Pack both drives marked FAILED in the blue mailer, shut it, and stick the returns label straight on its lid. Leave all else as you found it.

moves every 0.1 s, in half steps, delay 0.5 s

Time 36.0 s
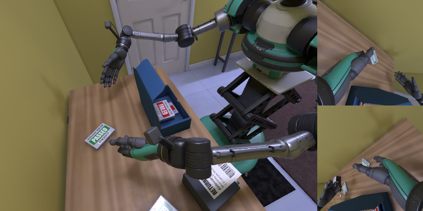C547 R448595385533521408418555483058t581566597i526636605m504641613r484632610l466614595e530594465 L475595314464521591572445542000t565405580i523420605m505416611r487421606l469431591e593587301

Rt504496503i498460497m500451500r503446505l506459507
Rt504496502m500469494r502461497l505462497
Rr501480495l503478495
Ri500496497m500493497r501492497l502490497
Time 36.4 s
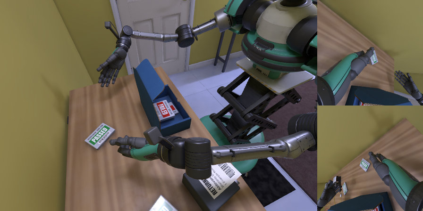C547 R448595385533521408418555483028t560601575i526638602m505650605r483643599l460622586e530594465 L475595314464521591572445542000t565405580i523420605m505416611r487421606l469431591e593587301

Rr500495497l501494498
R508506486500508500500r500497498 L497506514500492500500
R524514460500522500500l500498499 L489514541500478500500e525508486
R534518444498528499500 L488518560500470500500
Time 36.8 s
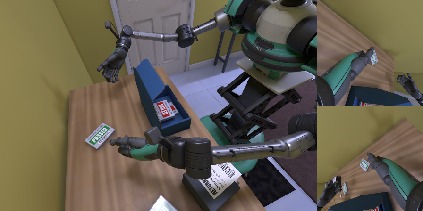C547 R448595385533521408418555483000t563597580i523584607m505589614r486585609l467576594e530594465 L475595314464521591572445542000t565405580i523420605m505416611r487421606l469431591e593587301

R538514446496528500500 L492516561502470501500
R535510458497520501500 L497512552502480501500
R533508470 L503506544
R530504482 L511502534500498500500
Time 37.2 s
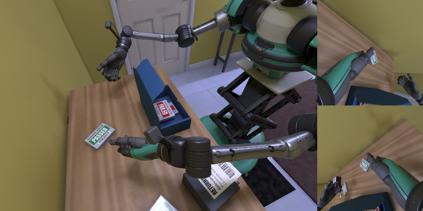C547 R449596383529522407418555487000t564595580i523581605m505585611r487578606l468569591e532598466 L475596316460521589570445545000t565405580i523420605m505416611r487421606l469431591e596588300

R530502490 L515502527
R530502494 L519502524
R533502498 L522504526
R535500492500500496500 L520502531501498496500
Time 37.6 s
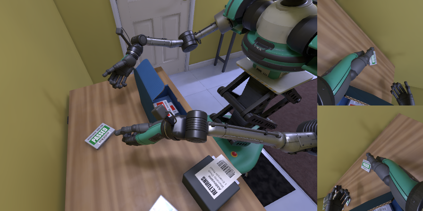C547 R456598372512521403417555501000t564595580i523581605m505584611r487578606l468569591e536605468 L473599328445521581561444556000t565405580i523420605m505416611r487421606l469431591e599589298

R533498480504504489500 L512498537504496491500
R521498474506512483500 L497496531506488483500
R502496471507520481500e484482475 L483496521508480479500
R494494472507526481500 L477494515507474481500
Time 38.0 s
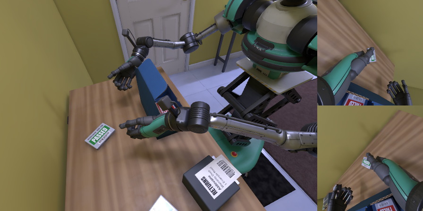C547 R461599371512521403417555501000t564595580i523581605m505584611r487578606l468569591e538607470 L475599333444521580561445557000t565405580i523420605m505416611r487421606l469431591e601590297

R491494479506532485500 L479496509506468485500
R494494483502534488500 L482498508504466489500l499501500e472486513
R496492481499532491500 L485498511503468493500t499500500
R497498486500524496500 L488496508501474496500
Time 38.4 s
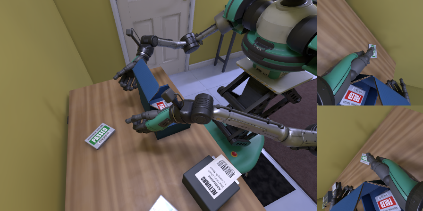C547 R466599369511523403421561505000t564595580i523581605m505584611r487578606l468569591e538608470 L478599338444523579556439557000t565405580i523420605m505416611r487421606l469431591e602589297

R498500493501512498500l500499499
R499502497 L497500503
hold
hold
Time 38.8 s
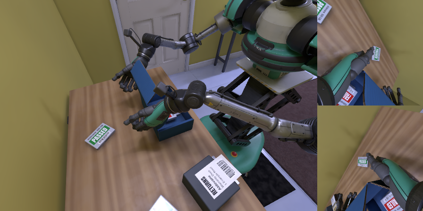C547 R464598365494526404431568523000t564595580i523581605m505584611r487578606l468570591e536606465 L474598339431526568536431563000t565405579i523420605m505416611r487421606l469431591e596587299

hold
R501502496 L499500504
R502502494 L498498506l501500500
R511498498497502507500l499499501 L505496510497498507500
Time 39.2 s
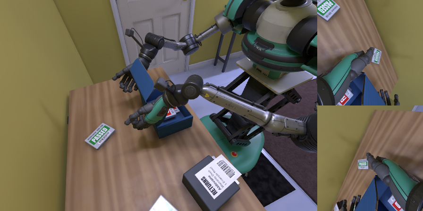C547 R463597364484526405435570530000t564595580i523581605m505584611r487578606l469568591e536606462 L472598339425526560528430566000t564405579i523420605m505416611r487421606l468432591e594587301

R523492502492502521500 L518490515492498522500
R535490505487500529500 L530488518488498532500
R540490507485500535500 L533488521487500536500
R540494507485500535500l500499500 L532490523487500536500t499499500
R540498509483500534500 L532494523487498536500
R540500507483500534500 L533498521488498536500l499501500
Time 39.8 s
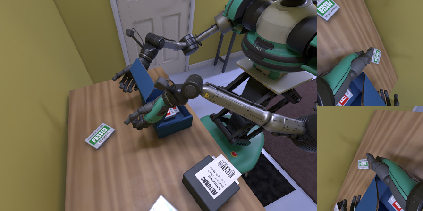C547 R463597363483525405433568530000t564595580i523581605m505584611r487578606l468569591e537606462 L472597340424526560529432567000t564405579i523420605m505416611r487421606l469431591e594587301

R540502507483500534500 L535500522488500538500t501500500l499502500
R542504507482500536500 L532500523488500538500
R539510510480500535500l501498500 L532504523488498538500
R538512508481500533500 L531508525488498538500
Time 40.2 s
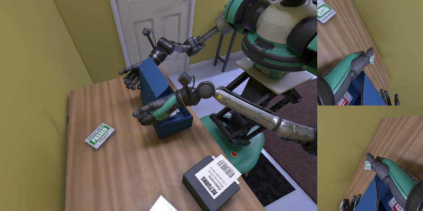C547 R471594366479510403417550524000t564595580i523581605m505584611r487578606l468569591e546616473 L480594343419511558546450574000t563404579i523420605m505416611r487421606l469431591e606595297

R535514509481500533500t500501499 L532514523488498538500t501501501
R538516508480500535500 L530516522488500538500l501500499
R536520507480500535500 L529518524488498538500
R526518504486500527500l500498499 L521520517491496529500
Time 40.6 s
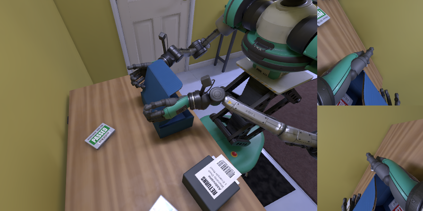C547 R477594369478496402407531519000t564595580i523581605m505584611r487578606l468569591e554622477 L486594345418498558556469577000t564404579i523420605m505416611r487421606l468432591e612602298

R515512499491500512500t500500501 L507516509t499500500
R505506493t500499501l499498499 L496512505502498505500l500500501
R501504492t500499501l499498500
Rt497501500
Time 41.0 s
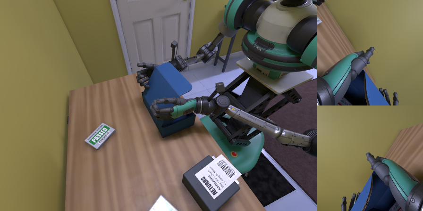C547 R485596373483478404402505517000t565596579i523581605m505584611r487578606l469569591e574633474 L495594349422481560562496579000t565405580i523420605m505416611r487421606l468432591e625624315

Rt500499500 Lt499499500l499500500
R502506494 L499504497506496500500e500508517
R505508498 L506500485508496497500e506500500
R508508501 L511486472511490489500e508482469
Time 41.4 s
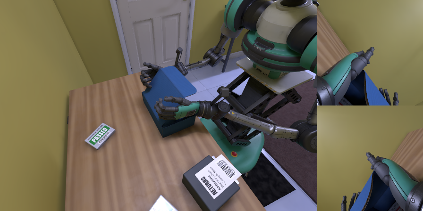C547 R488597374485473405401496516000t564596580i523581605m505584611r487578606l469569590e578634472 L497596350424476560561505579000t565405580i523420605m505416611r487421606l469432591e628629323

R509510504l499499500 L517470466517482477500e500466444
R507508505 L520458469520486463500e488450429
Rt500501500 L522450476518498453500t501500500e479428413
L522442481517506451500e471408406
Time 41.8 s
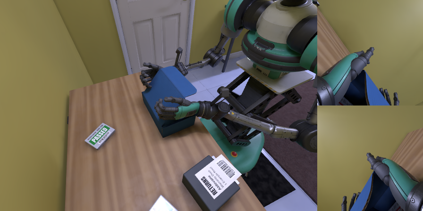C547 R488597374485473405401496516000t563596580i523581605m505584611r487578606l468568591e578634472 L498596350423476560561504579000t564404580i523420605m505416611r487421606l469431591e628629323

R498508499499502497500l499500500 L525434479518510447500e466398414
L527428478519512445500e457416443
L524446488512512462500e464452476
L511478498504508482500e481484493
